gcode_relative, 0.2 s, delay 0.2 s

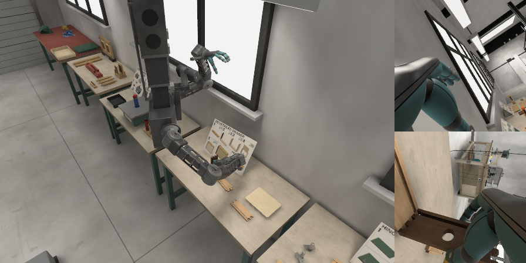R 342 -150 933, -33 79 -52, -92 -39 -2, 35, tips 16 13 124, 15 81 125, 6 45 63, -10 43 56. L 384 -40 1660, 44 -69 -58, -36 45 -82, 96, tips 15 12 123, 21 -106 124, 4 -106 125, -13 -107 122. Base. Camera 46 -1417 2326, 10 76 -64, 99 -15 -2

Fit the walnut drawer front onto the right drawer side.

T1 G91 G1 X0.7 Y-0.8 Z-4.6 A0.0 B0.0 C0.0 S20.1
